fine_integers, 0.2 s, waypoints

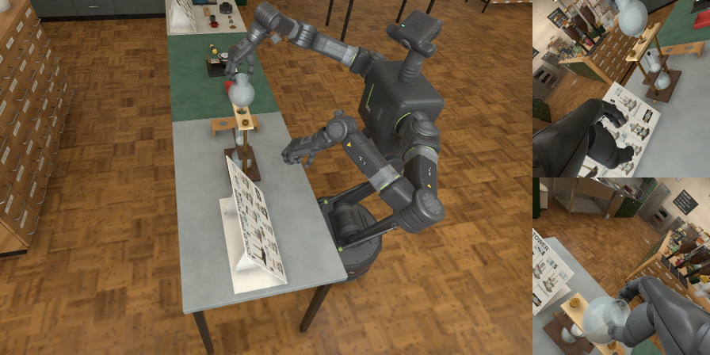R 591 -85 471, 0 0 -100, 94 33 0, 40, tips 15 17 125, 24 72 125, 7 71 126, -10 43 56, -22 42 51. L 420 221 335, 0 0 -100, -91 42 0, 40, tips 15 -19 124, 24 -74 126, 7 -74 125, -10 -40 66, -21 -39 60. Base. Camera 668 931 1101, -13 -64 -76, -99 13 6
59148,-8535,47084,-18094,-25619,21,3969,1518,1696,12451,2429,7186,12547,651,7144,12568,-1001,4316,5585,-2200,4186,5112,42030,22061,33519,16877,-26488,17,4040,1496,-1883,12434,2359,-7429,12586,655,-7418,12493,-1005,-4031,6624,-2145,-3862,6005,0,0,0

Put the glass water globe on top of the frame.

59135,-8702,45068,-18015,-25683,-53,2493,1729,4693,11646,2175,5727,12223,590,5576,12028,-1011,4341,5561,-2165,4189,5125,42050,22008,33525,16879,-26491,11,4051,1563,-1908,12435,2354,-7424,12588,658,-7412,12497,-1008,-4039,6634,-2121,-3858,6007,2,-14,-2
